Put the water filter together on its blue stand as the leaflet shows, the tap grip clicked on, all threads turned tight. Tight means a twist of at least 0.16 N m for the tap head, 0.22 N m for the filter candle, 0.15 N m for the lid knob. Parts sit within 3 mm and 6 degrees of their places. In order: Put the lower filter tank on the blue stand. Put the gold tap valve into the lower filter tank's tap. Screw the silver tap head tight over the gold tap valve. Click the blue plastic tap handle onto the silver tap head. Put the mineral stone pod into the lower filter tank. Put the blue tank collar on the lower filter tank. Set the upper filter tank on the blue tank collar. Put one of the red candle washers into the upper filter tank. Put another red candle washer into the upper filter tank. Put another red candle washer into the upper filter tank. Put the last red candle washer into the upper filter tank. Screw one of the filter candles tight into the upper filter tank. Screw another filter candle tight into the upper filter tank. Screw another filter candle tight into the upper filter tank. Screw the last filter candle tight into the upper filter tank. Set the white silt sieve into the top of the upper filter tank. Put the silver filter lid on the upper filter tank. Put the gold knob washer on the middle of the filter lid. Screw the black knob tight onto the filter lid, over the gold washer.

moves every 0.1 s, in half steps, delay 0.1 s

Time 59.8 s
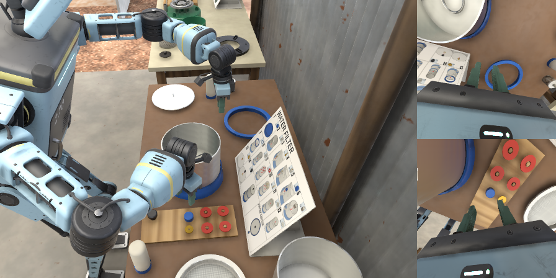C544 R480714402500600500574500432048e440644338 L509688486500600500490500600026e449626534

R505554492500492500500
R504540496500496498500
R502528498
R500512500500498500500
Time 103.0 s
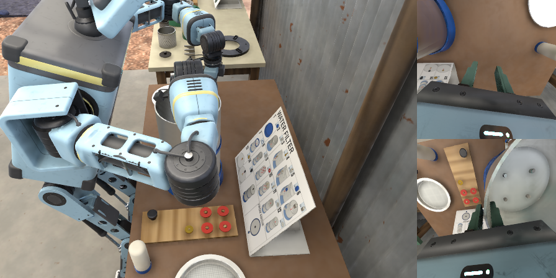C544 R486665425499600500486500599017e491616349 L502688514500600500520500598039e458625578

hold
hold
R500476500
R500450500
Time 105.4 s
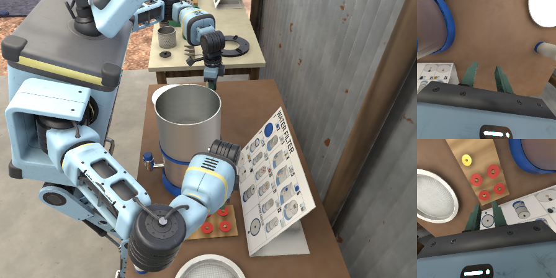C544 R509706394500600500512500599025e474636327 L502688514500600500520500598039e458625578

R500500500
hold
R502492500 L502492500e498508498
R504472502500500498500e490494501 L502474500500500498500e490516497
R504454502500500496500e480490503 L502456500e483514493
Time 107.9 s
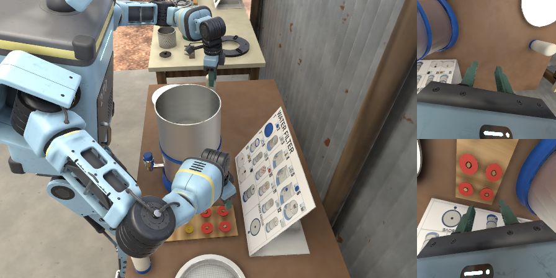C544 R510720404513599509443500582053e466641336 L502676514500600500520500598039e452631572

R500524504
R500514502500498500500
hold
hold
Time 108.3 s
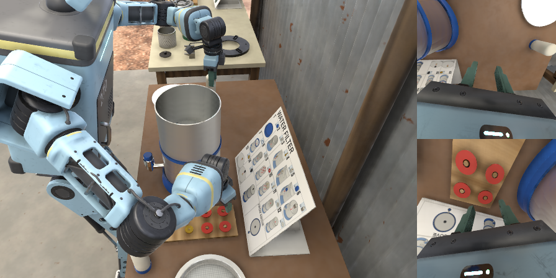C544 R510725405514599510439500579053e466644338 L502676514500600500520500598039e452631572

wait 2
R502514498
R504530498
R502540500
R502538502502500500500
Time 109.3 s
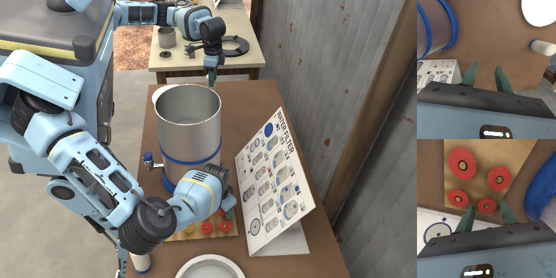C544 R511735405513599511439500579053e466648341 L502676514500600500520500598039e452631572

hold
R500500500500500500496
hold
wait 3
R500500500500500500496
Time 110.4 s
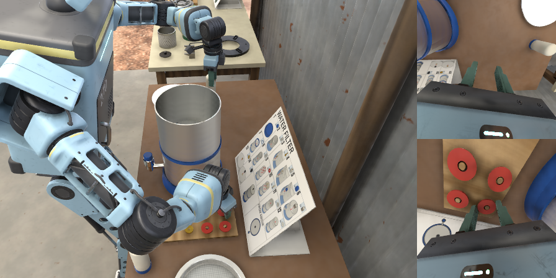C544 R511736405513599511439500579041e466648341 L502676514500600500520500598039e452631572

hold
R500500500500500500496
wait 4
R498474500500502500500
R494446498500504500500
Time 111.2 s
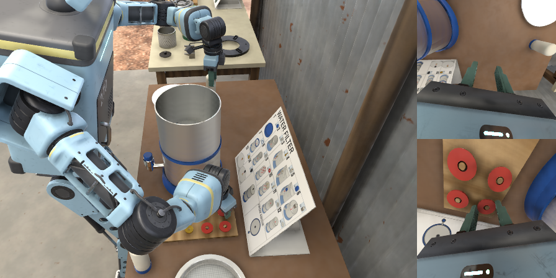C544 R511736405513599511439500579039e466648341 L502676514500600500520500598039e452631572

R486422495500512500500
R473408490500522500500
R465402488500530500500
R461402489500534502500
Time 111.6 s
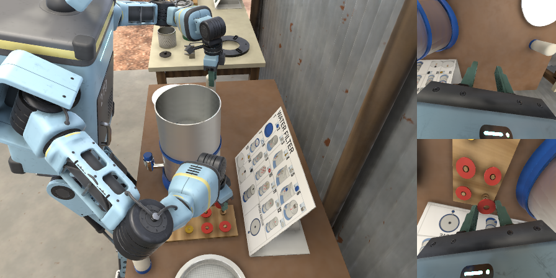C544 R507720404515598510446500584039e465642334 L502676514500600500520500598039e452631572

R459404489498536502500
R461402491498538502500
R463400493500538502500
R463400493500538502500
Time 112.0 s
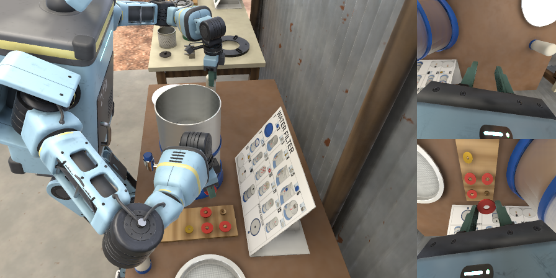C544 R499698402517598505471500596039e462635328 L502676514500600500520500598039e452631572

R464400495498538500500
R464402497498538500500
R464408499500542502500
R462416501500548502500
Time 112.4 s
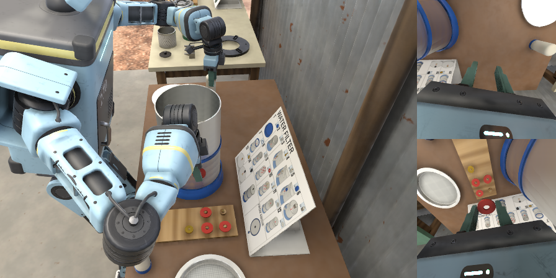C544 R491676401518598500499500600039e464628326 L502676514500600500520500598039e452631572

R458432505500556502500e531462520
R457450509498562502500e538444523
R457458513498566502500e540432529
R461460517500568502500e538426533
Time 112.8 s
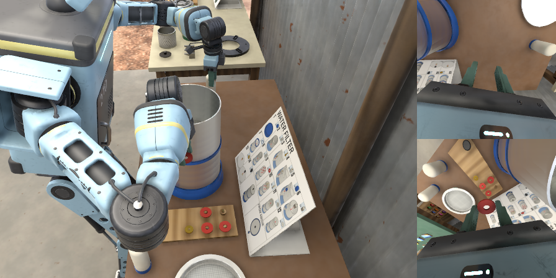C544 R481661402516598493539500592039e470619329 L502676514500600500520500598039e452631572

R465462522500570502500e537418538
R470462528500570502500e533426546
R474460534500570500500e530432550
R477462538500570500500e526436552
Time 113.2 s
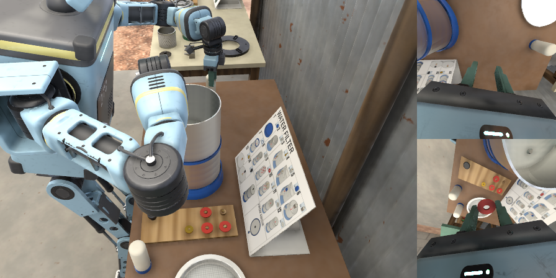C544 R474653406512598487575500566039e478603338 L502676514500600500520500598039e452631572

R485466543500570500500e524450552
R489474549500570502500e522468555
R494486555500568502500e522480557
R500494558500568500500
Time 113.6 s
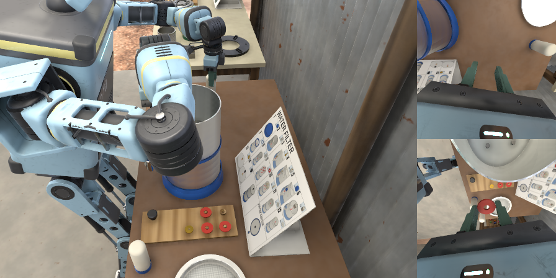C544 R470646414504598483598499519039e483592350 L502676514500600500520500598039e452631572

R504500562500566500500
R509500566500566500500
R513504569500564498500
R515516567500558498500
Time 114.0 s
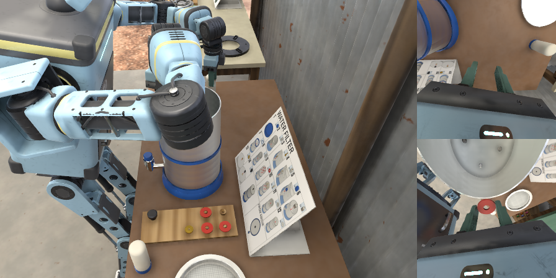C544 R470644429493598484593500462039e487590363 L502676514500600500520500598039e452631572

R511552549500542500500
R508586528502524500500
R503596510502510500500
R500588502e506544506
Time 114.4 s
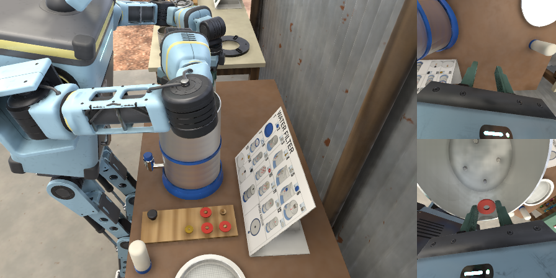C544 R473655440489598487576500435039e490595372 L502676514500600500520500598039e452631572

R500574500e502534506
R500560500
R500542500
R498530500
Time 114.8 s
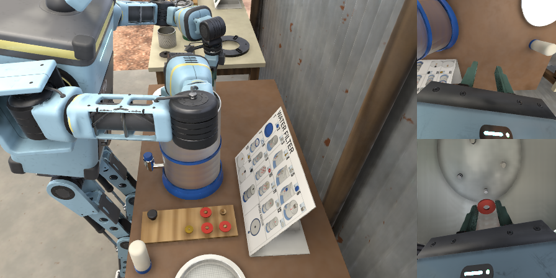C544 R473672441489599487575500434039e491604373 L502676514501600500520500598039e452630572

R500514500
hold
hold
hold
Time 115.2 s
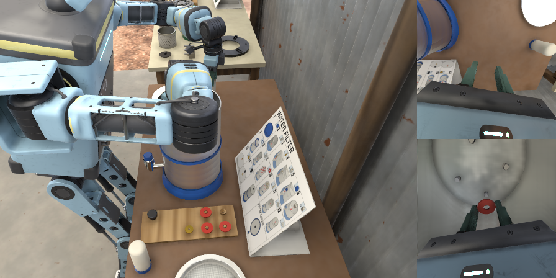C544 R473676441489599487575500434039e491606373 L502676514500600500520500598039e452631572

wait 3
R500518500
R502536500
R502542500
R502536500
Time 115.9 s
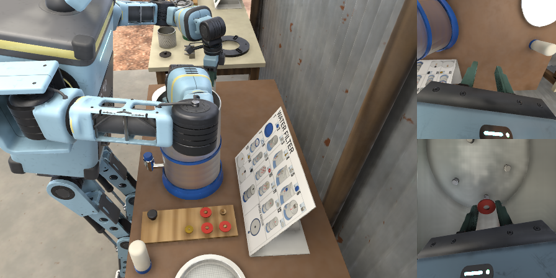C544 R473680441489599487575500434039e491608374 L502676514500600500520500598039e452631572

R500530500
R500526500
R500524500
R500524500
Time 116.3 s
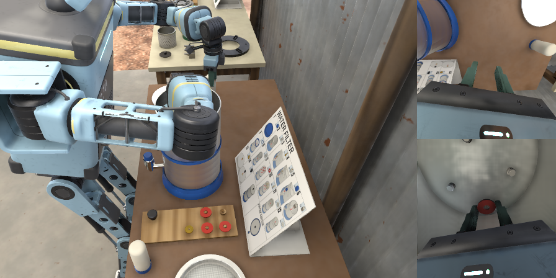C544 R474687441489599487575500434039e491613374 L502676514500600500520500598039e452631572

R500518500
R500508500
R500502500
hold
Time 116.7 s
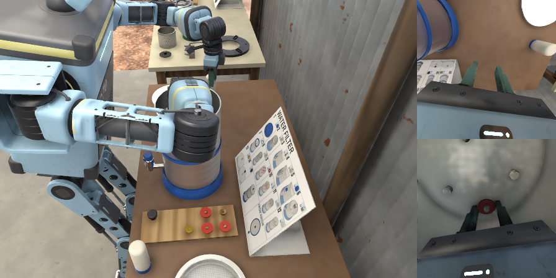C544 R474690441489599487575500434039e491615375 L502676514500600500520500598039e452631572

hold
R500500500500500500511
hold
hold
hold
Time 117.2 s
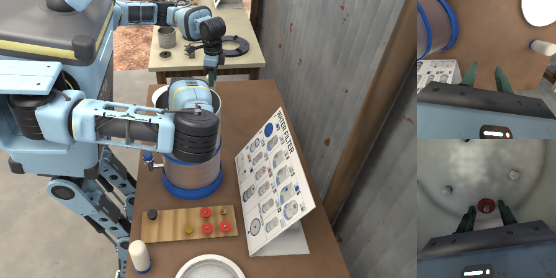C544 R474690441489599487575500434050e491615375 L502676514500600500520500598039e452631572

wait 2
R500476500
R500446500
R502416500
R500398500e501436490
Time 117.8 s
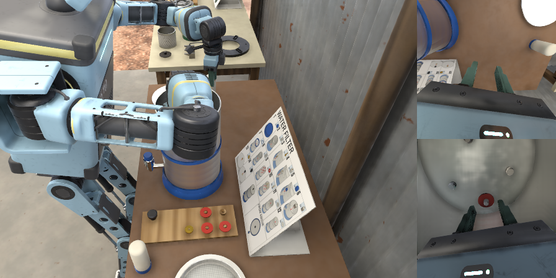C544 R474683441489599487575500434050e491612374 L502676514500600500520500598039e452631572

R500384500e497428492
R500380498500500500503e495430490
R507384489e491434481
R516396473
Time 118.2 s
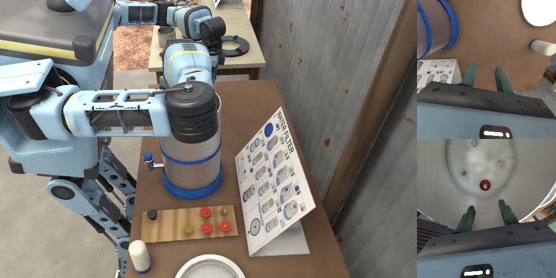C544 R474657440490599488575500434053e491597372 L502676514500600500520500598039e452631572

R536430441
R554472412
R563496397
R563508397
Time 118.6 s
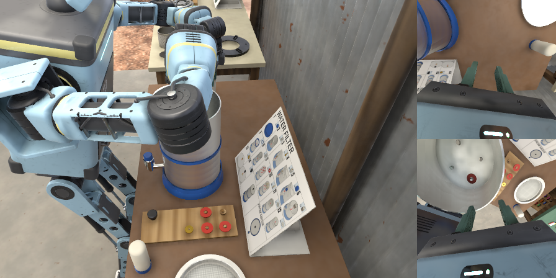C544 R482644426489599488575500434053e486590358 L502676514500600500520500598039e452631572

R554538410
R543572429e474536444
R531598452
R520612469 L500500500
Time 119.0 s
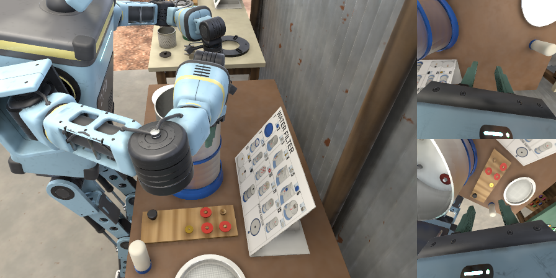C544 R492653409489599488575500434053e479596341 L502676514500600500520500598039e452631572

R511620483
R506618494
R502620500e505556512
R498622500e505554516
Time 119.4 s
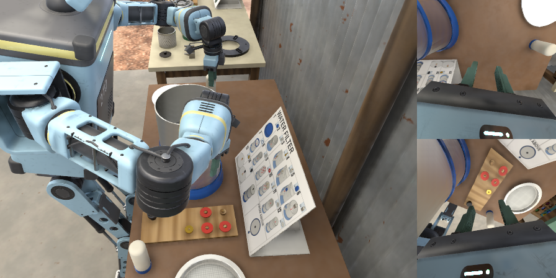C544 R496681404489599487575500434053e479609339 L502676514500600500520500598039e452631572

R498618500
R500614500
R500602500
R500590502
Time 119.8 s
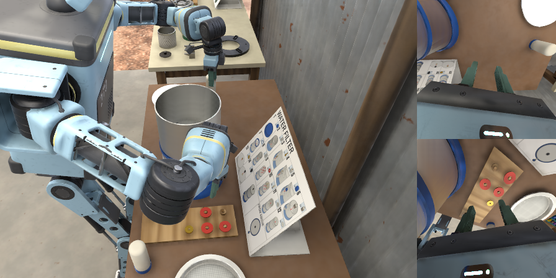C544 R496707404489598487575500434053e480622343 L502676514500600500520500598039e452631572

R500574500
R498558500
R500540500
R500530500
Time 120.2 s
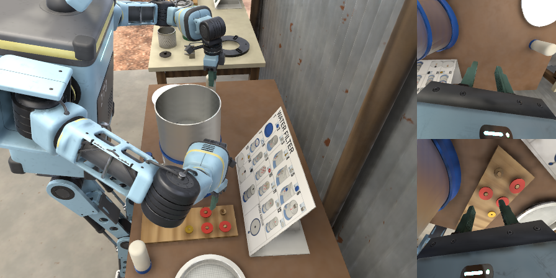C544 R496721404489599487575500434053e479631347 L502676514500600500520500598039e452631572

hold
R500504500
hold
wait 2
R500516500
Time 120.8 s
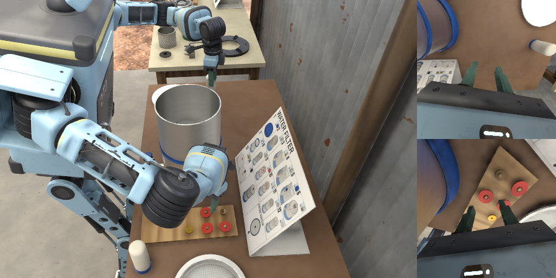C544 R496725404489599487575500434053e479633348 L502676514500600500520500598039e452631572

R502532500e501512512
R502540502e501516516
R504538502
R500532500
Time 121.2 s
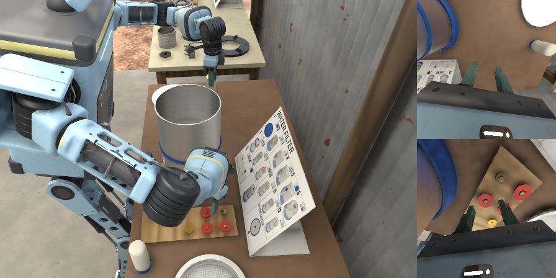C544 R496730404489599487575500434053e479636350 L502676514500600500520500598039e452631572

R500522500
R500510500502500500500
R500504500
R500500500
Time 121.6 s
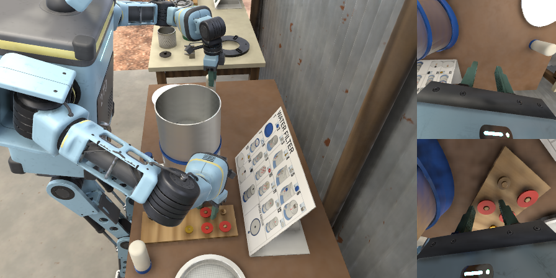C544 R496736404489599487575500434053e478639352 L502676514500600500520500598039e452631572

R500500500500500500496
hold
R500500500500500500496
R500500500500500500496
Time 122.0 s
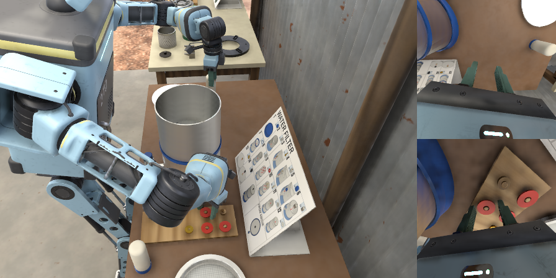C544 R496736404489599488575500434049e478639352 L502676514500600500520500598039e452631572

R500500500500500500496
R500500500500500500496
R500500500500500500496
R500500500500500500496
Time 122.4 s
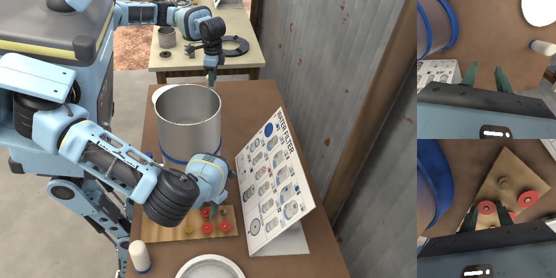C544 R496736404489599488575500434041e478639352 L502676514500600500520500598039e452631572

R500500500500500500496
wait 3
R500474500
R500446500
R500416500
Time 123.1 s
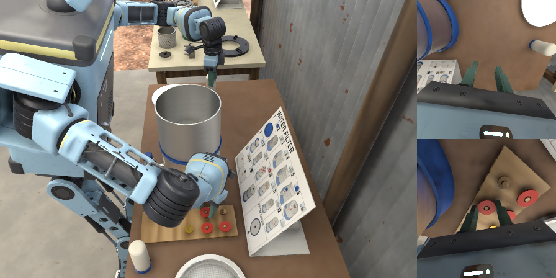C544 R496734404489599488575500434039e478638351 L502676514500600500520500598039e452631572

R500396500
R502382500e506434474
R500378500e504432476
R500378500e502436478
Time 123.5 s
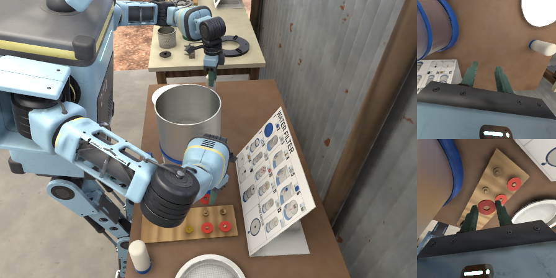C544 R496712404489599488575500434039e479626345 L502676514500600500520500598039e452631572

R500380498e501438480
R500380498
R500378502
R500380506498494502500
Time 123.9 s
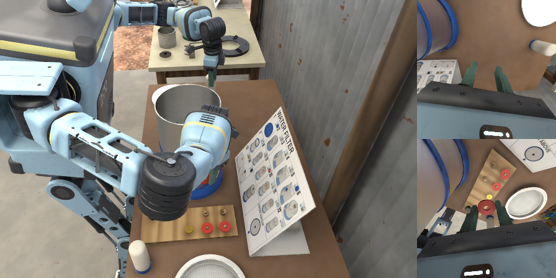C544 R496689404489599488575500434039e479612340 L502676514500600500520500598039e452631572

R499386512498484502500
R498396524498470500500
R498408534500458500500e514448531
R497420540500450500500e515452539
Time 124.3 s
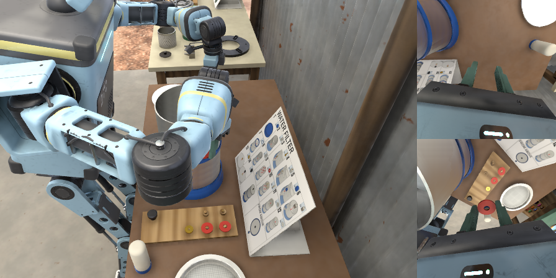C544 R496660407491599486583500444039e480600341 L502676514500600500520500598039e452631572

R497428542500446500500e515460543
R497454548500440500500e519474547
R496482554500434500500
R496494556500432500500
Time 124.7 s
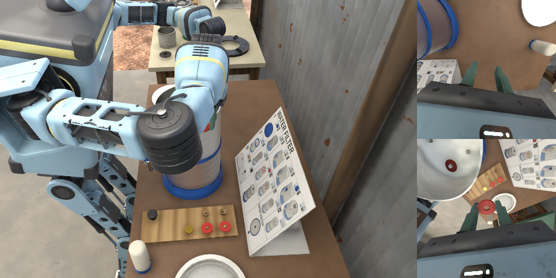C544 R495646415496599484597500475039e483592350 L502676514500600500520500598039e452631572

R496496556500432500500
R496502556502432500500
R496502558502432500500
R496506558502432500500
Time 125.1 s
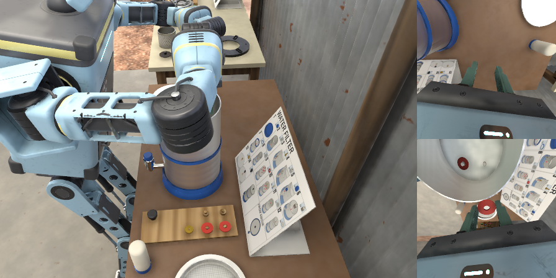C544 R494644429506599484594500533039e488592361 L502676514500600500520500598039e452631572

R494516557502434500500e509504543
R495552540500452498500
R498586522500472498500
R499598508
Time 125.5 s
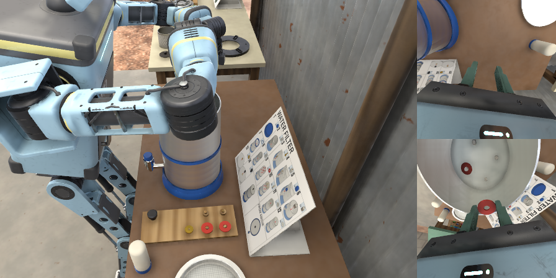C544 R493647440512599488572500569039e490594371 L502676514500600500520500598039e452631572

R500590502
R500574500502500500500
R498560500
R500544498
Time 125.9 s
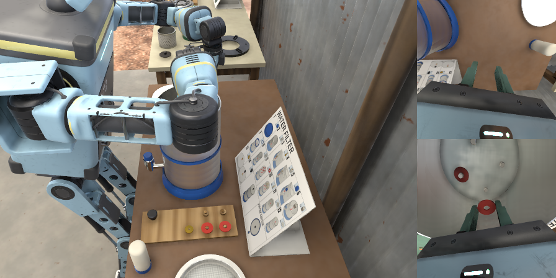C544 R493669442513598489566500575039e491605372 L502676514500600500520500598039e452631572

R500530500
R500514500
hold
hold
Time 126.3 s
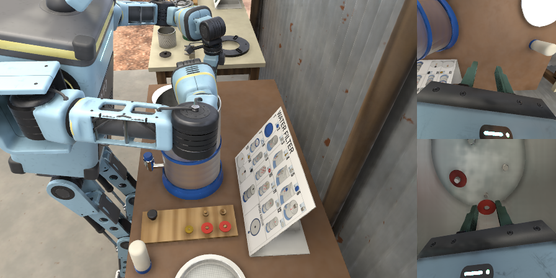C544 R493676442513598489566500575039e491610372 L502676514500600500520500598039e452631572

hold
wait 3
R500518500
R500536500
R500542500
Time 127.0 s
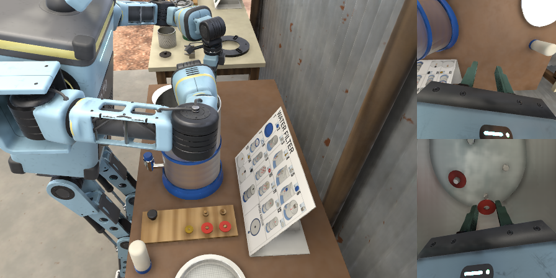C544 R493677442513598489566499575039e491610372 L502676514500600500520500598039e452631572

R502536500
R500530500
R500526500
R500524502
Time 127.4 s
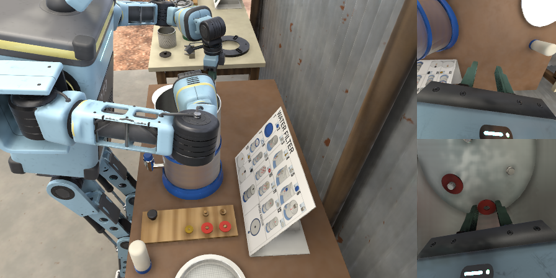C544 R493686442513598489566500575039e491615373 L502676514500600500520500598039e452631572

R500522502
R500516500
R500508500
hold
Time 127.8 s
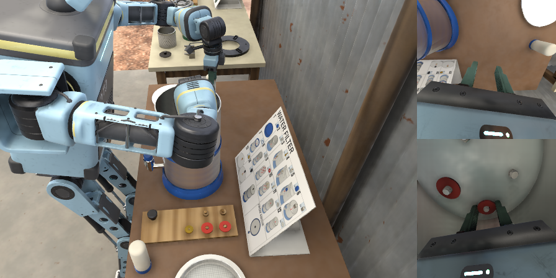C544 R493690442513598489566499575039e491618373 L502676514500600500520500598039e452631572

hold
R500502498500500500511
hold
R498500500
hold
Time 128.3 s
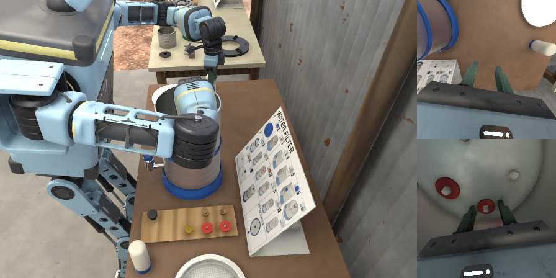C544 R493691442513598489566499575050e490618373 L502676514500600500520500598039e452631572

R500500500
hold
hold
R500474500
R500446500
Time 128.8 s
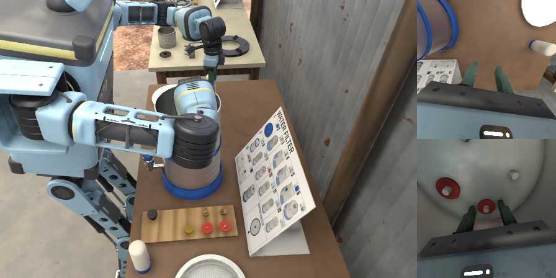C544 R493690442513598489566500575050e490618373 L502676514500600500520500598039e452631572

R500416500
R500398500e504436494
R502384500
R502382498498500502503
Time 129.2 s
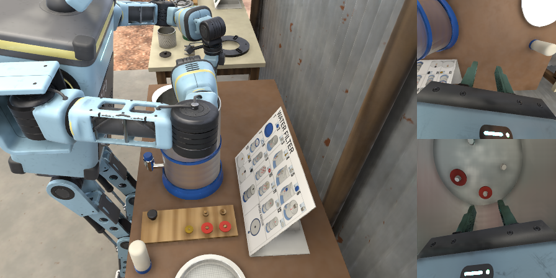C544 R493671442514598489566499575050e491608372 L502676514500600500520500598039e452631572

R505382488498498500500
R512394473500496500500
R524430438500490500500
R535472405500486500500
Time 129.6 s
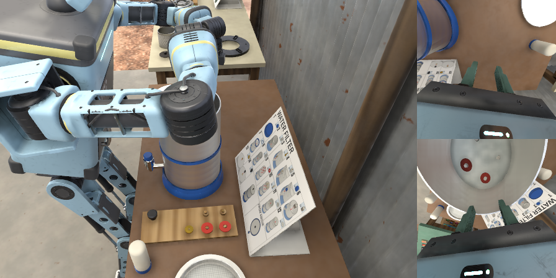C544 R495646438514599490564499577053e490594368 L502676514500600500520500598039e452631572

R540508391500486500500
R539530395500486500500
R534558409498486500500e460532417
R528578420498488500500e463536432
